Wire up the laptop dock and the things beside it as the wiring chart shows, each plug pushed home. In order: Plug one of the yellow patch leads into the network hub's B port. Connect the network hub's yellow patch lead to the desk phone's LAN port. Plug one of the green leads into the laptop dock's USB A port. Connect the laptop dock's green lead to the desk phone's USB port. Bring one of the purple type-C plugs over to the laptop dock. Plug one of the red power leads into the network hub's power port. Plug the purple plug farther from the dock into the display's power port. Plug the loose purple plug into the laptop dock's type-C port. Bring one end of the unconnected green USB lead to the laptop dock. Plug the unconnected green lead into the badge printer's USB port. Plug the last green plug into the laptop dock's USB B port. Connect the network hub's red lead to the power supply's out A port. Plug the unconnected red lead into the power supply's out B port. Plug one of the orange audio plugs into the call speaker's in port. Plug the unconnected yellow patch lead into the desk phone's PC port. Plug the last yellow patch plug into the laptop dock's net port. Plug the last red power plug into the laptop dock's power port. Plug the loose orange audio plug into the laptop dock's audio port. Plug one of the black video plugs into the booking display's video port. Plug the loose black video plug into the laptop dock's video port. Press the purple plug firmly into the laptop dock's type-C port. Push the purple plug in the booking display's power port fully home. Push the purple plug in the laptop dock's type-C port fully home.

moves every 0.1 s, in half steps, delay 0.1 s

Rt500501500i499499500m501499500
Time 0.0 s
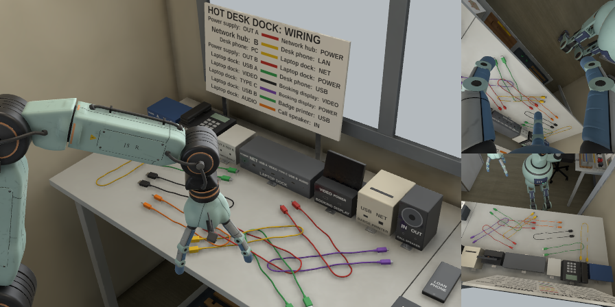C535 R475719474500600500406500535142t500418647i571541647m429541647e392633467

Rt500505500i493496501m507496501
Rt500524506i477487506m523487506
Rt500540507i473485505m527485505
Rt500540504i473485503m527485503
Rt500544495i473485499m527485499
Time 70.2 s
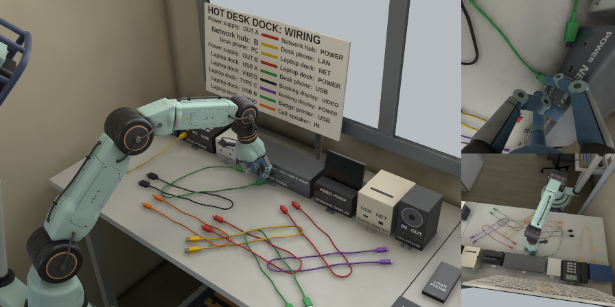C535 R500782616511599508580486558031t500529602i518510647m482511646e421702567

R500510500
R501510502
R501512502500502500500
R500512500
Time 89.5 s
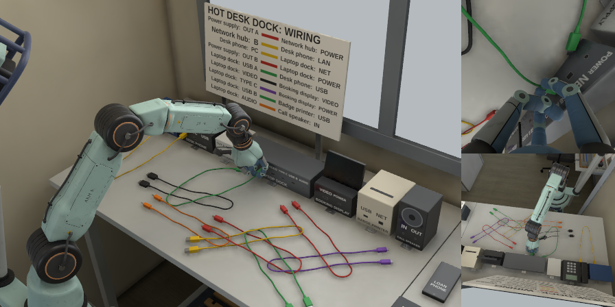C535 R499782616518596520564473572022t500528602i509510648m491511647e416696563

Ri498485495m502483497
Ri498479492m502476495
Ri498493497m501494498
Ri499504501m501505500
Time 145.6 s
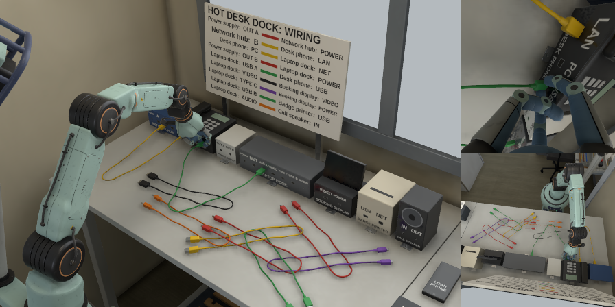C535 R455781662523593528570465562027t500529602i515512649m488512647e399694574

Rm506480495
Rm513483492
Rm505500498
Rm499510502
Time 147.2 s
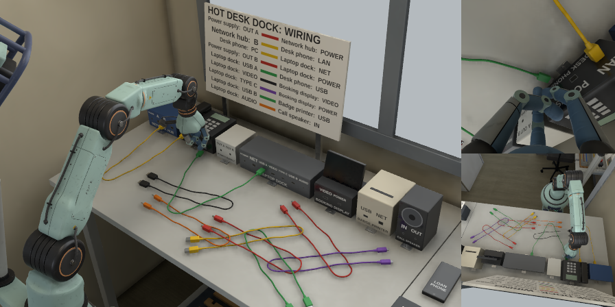C535 R451781658505599509550489586023t500528602i496519641m489506647e403700580

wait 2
R500500500
hold
Ri511492504m489507500
Ri524493504m488507499
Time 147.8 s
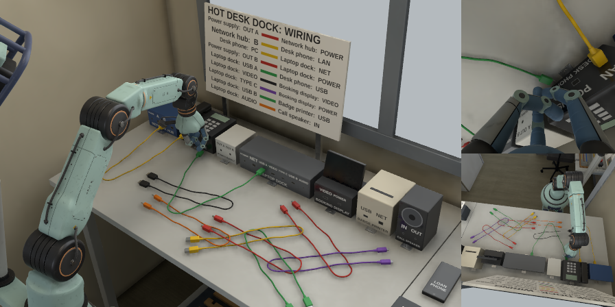C535 R451781657505600507549491587024t500529602i496519641m489506647e403700581

Ri522495504m488507500
Ri518502502m493504500
hold
hold
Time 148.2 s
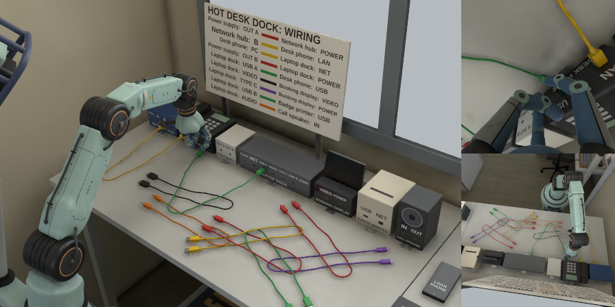C535 R451781657505600507549491587035t500528602i519512646m477513647e403700581

hold
hold
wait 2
Ri494496500m506497500
hold
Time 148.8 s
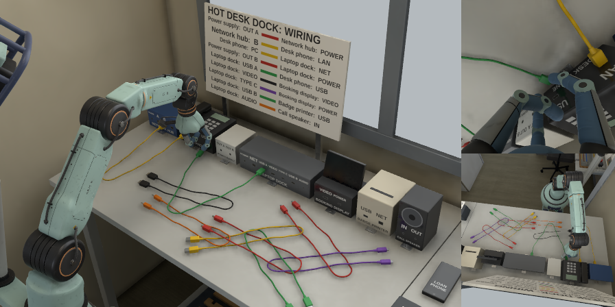C535 R451781657505600507549491587040t500529602i524514647m476514647e403700581

Ri495497500
hold
hold
hold
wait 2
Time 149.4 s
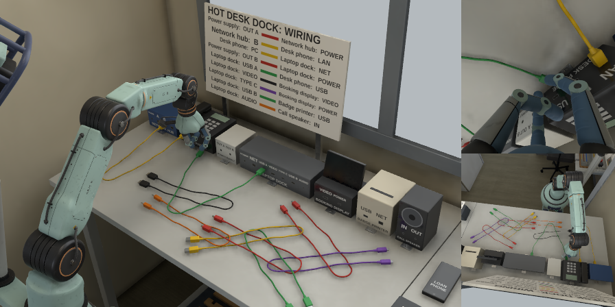C535 R451781657505600507549491587031t500529602i518510647m481511647e403700581

hold
R500502500
R501508502
R502510503501498502500
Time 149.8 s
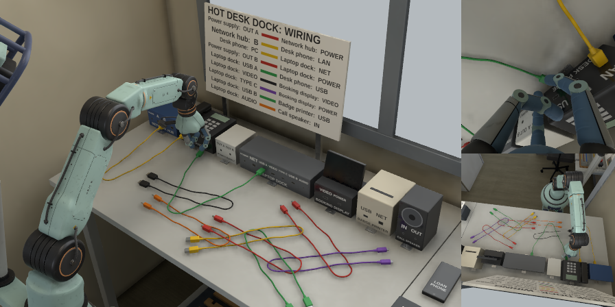C535 R451782658505600507549491587031t500528602i518510647m481511647e403700581

R502510503
R501510502500498500500
R499512503500498500500
R500512504500498500500
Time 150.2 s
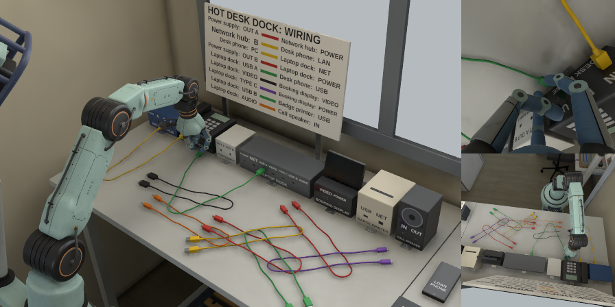C535 R451784658504600508547491588031t500529602i518510647m481511647e404701582

R502512503500496500500
R501510502
R500510500
R500510500
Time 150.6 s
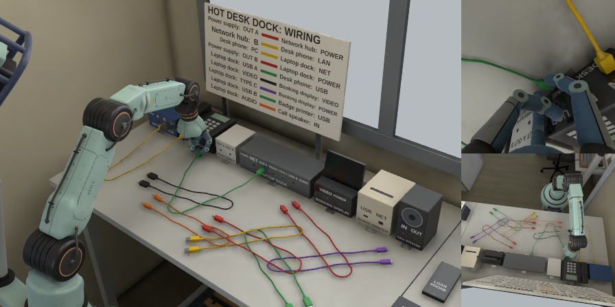C535 R451787659504600508546491589031t500528602i518510647m481511647e405702583

R500510500
R500512500
R500512500
R500510500
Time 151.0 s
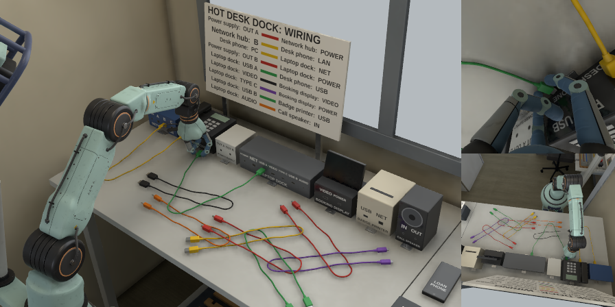C535 R451789659504600508546491589031t500528602i518510646m481511646e405703583

R500500500m501500500
Ri500501501
hold
hold
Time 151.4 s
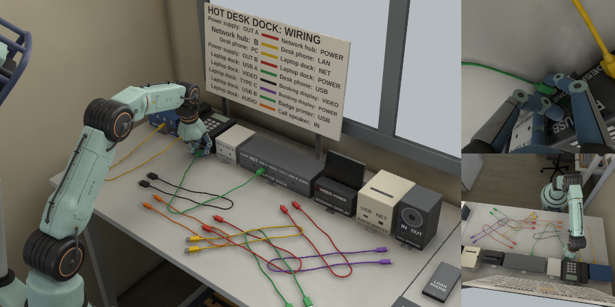C535 R451789659504600508546491589031t500529602i518510647m482511646e405703583

hold
Ri501501500
hold
R500500500
R500498500i502501500
hold
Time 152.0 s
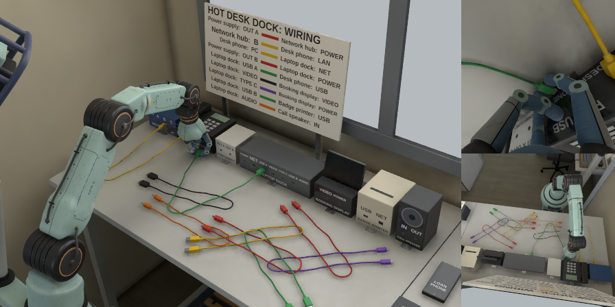C535 R451789659504600508546491589031t500528602i518511647m482511646e405703583

Ri500499500
Ri499499500
hold
Ri491495500m508495500
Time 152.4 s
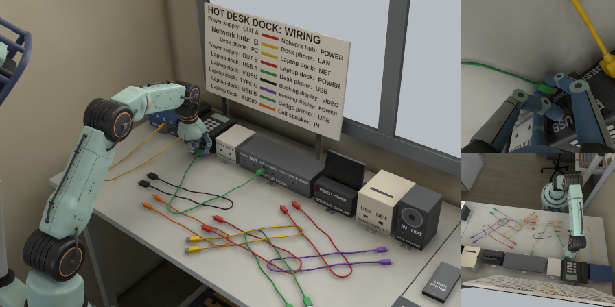C535 R451789659504600508546491589031t500528602i519511647m482511646e405703583

hold
hold
Ri491496498m509496498
Ri487495496m512495497
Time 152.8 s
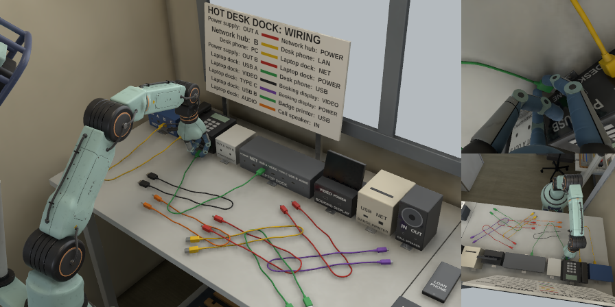C535 R451789659504600508546491589025t500529602i515507648m485507648e405703583

Ri483494494m516494495
Ri480494491m519495492
Ri478495488m521495489
Ri477497488m522498489
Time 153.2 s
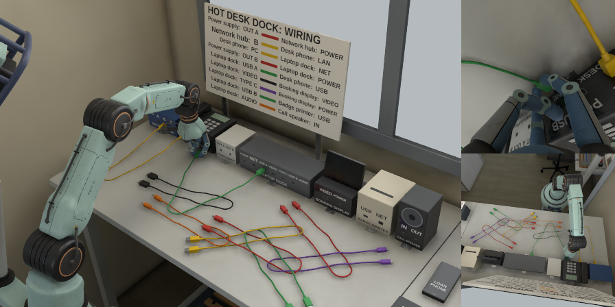C535 R451788659504600508546491589022t500528602i514505649m486505649e405703583

hold
hold
R498498497500502500500
R496492493500506500500
R495480491500516500500
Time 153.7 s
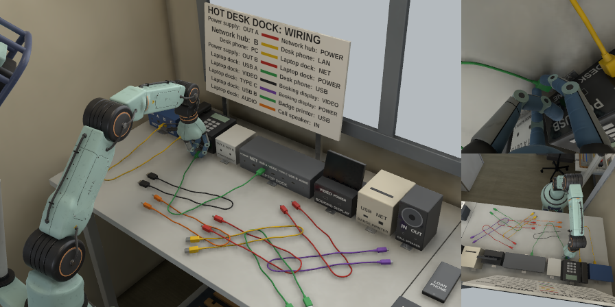C535 R451788658504600508547491588022t500528602i513504648m486505649e405703583

R496472493500528500500
R503472501498530501500
R508476507498524501500
R509488508500514500500
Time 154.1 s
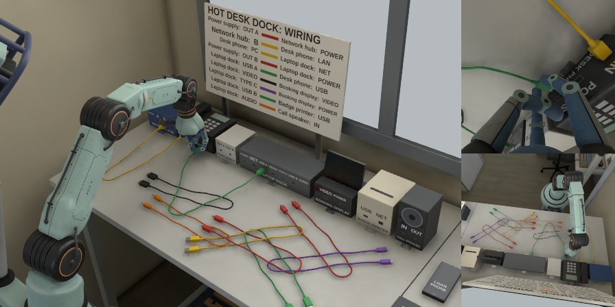C535 R451782658505600506562492578022t500529602i513504648m486505649e403701581

R508494507
hold
hold
hold
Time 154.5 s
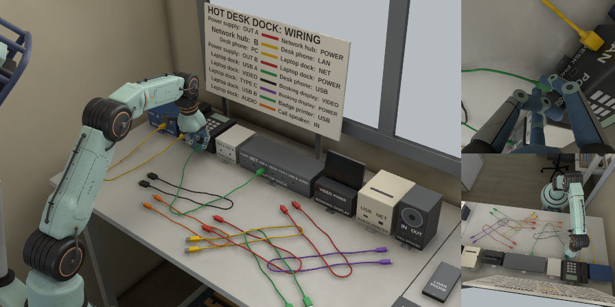C535 R453781659506600506566492575022t500528602i513504648m486505649e404702582

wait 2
R501500502502502499500
R499498503503506498500
R500496504502508499500
R503498505
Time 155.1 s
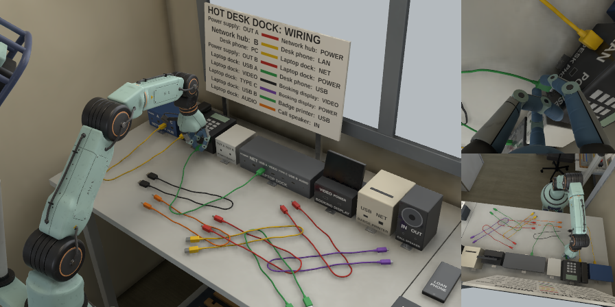C535 R453781659507600507567490573022t500529602i513504648m486505649e404702582

R506500506
R505500504
R505500504
R506500506502500499500
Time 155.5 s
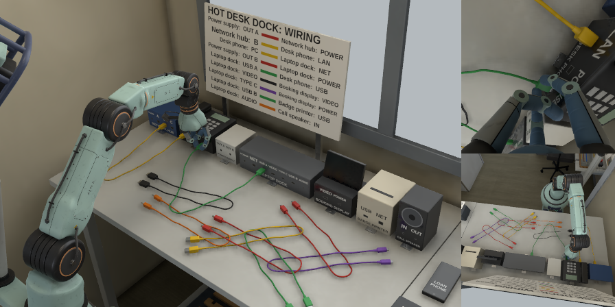C535 R453781660507600507569490572022t500528602i513504648m486505648e404703583

R500500500500500500500
hold
hold
hold
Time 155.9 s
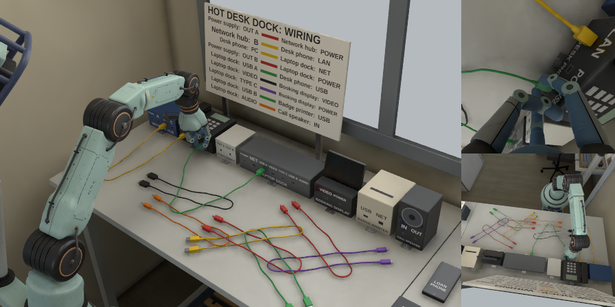C535 R454781660507600507569490572022t500529602i513504648m486504648e405703583

hold
hold
R500500500502500499500
R501500502505500497500
R501500502507498496500
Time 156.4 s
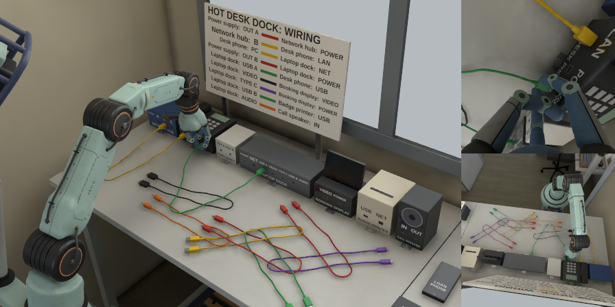C535 R454781660507599508569490572022t500528602i513504648m486504648e404703583

R503502501506498494500
R504502502508498493500
R504500502508494493500
R507500500508488493500
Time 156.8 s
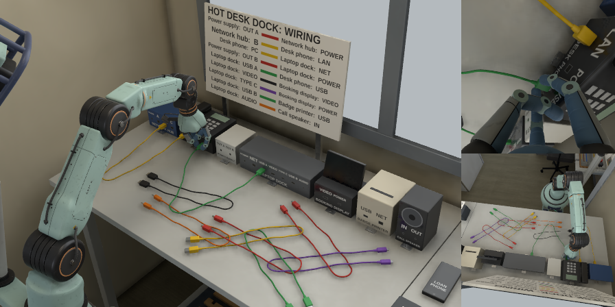C535 R454781661511599513567483572021t500529602i513503648m486503648e403700580

R508502502508484493500
R508500502509486495500
R504502502505498497500
R501502506503510498500
